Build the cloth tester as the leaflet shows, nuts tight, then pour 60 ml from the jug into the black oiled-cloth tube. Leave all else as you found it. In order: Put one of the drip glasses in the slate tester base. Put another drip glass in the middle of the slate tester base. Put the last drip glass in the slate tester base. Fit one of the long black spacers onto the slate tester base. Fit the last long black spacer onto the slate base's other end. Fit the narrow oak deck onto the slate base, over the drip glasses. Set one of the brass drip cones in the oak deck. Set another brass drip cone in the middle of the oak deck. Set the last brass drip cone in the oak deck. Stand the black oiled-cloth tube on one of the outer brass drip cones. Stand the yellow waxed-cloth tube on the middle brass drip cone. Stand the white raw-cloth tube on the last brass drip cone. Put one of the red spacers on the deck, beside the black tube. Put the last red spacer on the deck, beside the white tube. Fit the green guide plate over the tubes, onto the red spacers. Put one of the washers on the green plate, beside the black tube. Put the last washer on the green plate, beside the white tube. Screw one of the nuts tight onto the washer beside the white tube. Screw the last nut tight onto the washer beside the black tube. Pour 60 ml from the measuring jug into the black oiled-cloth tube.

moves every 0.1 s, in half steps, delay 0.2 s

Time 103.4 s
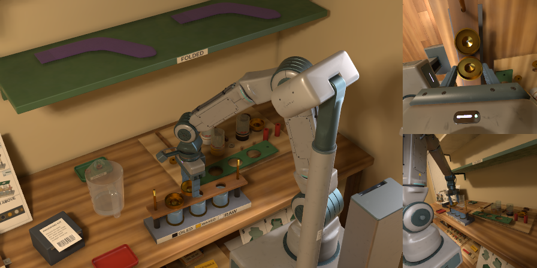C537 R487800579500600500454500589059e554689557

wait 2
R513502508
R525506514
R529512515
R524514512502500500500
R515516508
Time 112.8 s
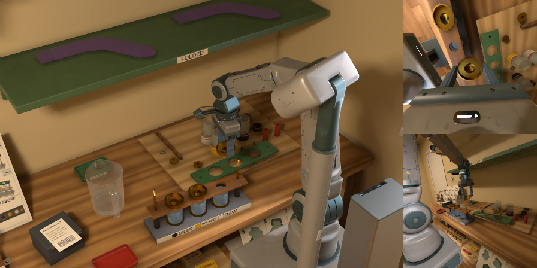C537 R513785604500600500463500593060e568686550

R472558440500488502500
R484550462
R493536483
R497520496
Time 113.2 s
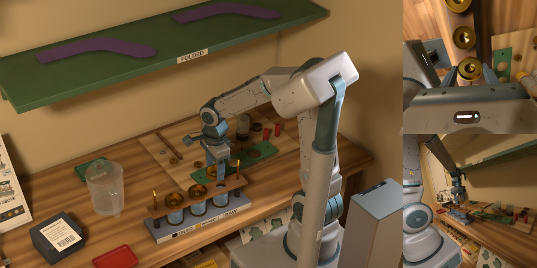C537 R506796590500600500454500589060e565686550

hold
hold
hold
R500498500
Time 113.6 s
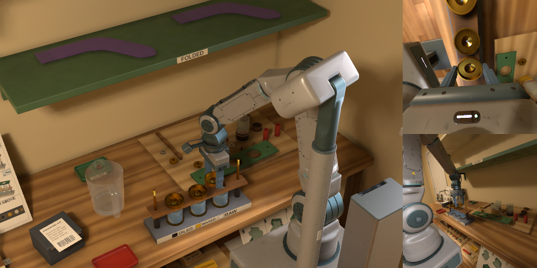C537 R505800589500600500454500589060e563686552

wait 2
R513502506500498500500
R524506512
R529510513
R524514512
R515516506
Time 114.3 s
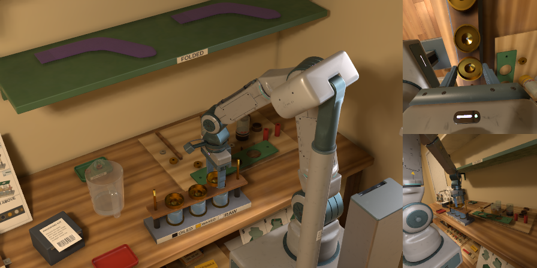C537 R507800590500600500453500589060e564686552

R507516503
R500516500
R498518500
R500516500
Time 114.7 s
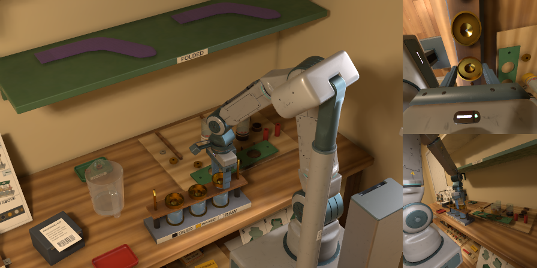C537 R511804592500600500454500589060e564687554

R502512500
R500508500
hold
R500500500
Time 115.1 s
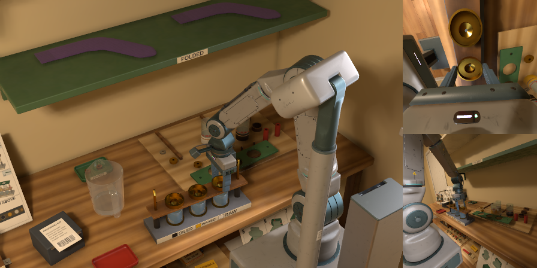C537 R511807592500600500454500589060e562687555

hold
hold
R500500500500500500510
hold
hold
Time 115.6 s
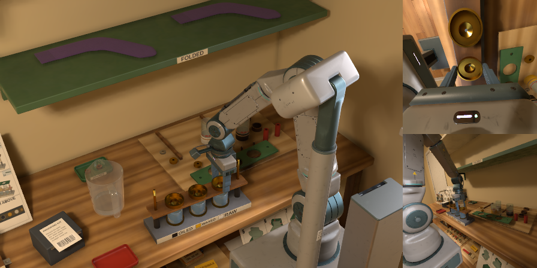C537 R511807592500600500454500589064e562687556

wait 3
R500482500
R501462504500502500500
R505446519498508500500
R511446541498516502500
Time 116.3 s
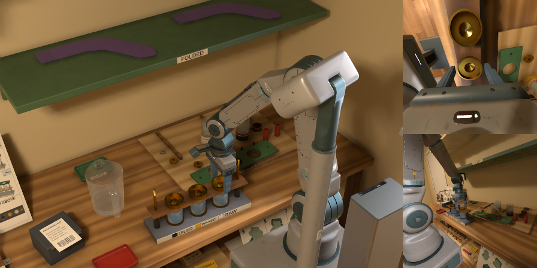C537 R510803592500600500454500589070e564686553

R517458568499526504500
R520474586499532504500
R524488595497536505500
R524498597497538507493
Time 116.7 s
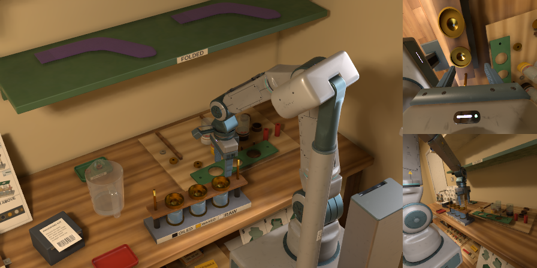C537 R513795603497600499468500595070e566686553

R524502597499538506500
R524506597501538506500
R522508598501538506500
R524508597501538506500
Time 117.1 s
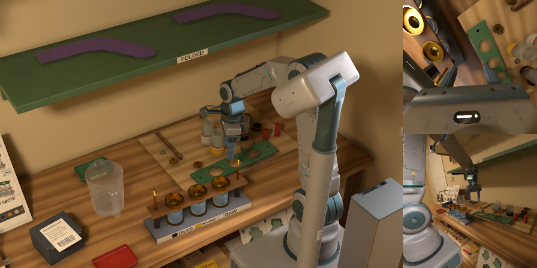C537 R518795620494600498491501600063e565688561

R524508597501538506500
R524510597503536506500
R524512597503536508500
R524512597503538508500
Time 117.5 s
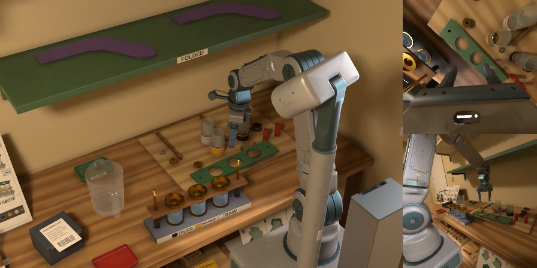C537 R522796640489599501517501598063e563691572

R524512597503538506500
R524510597503538506500
R524510595503536506500
R524510595505536505500
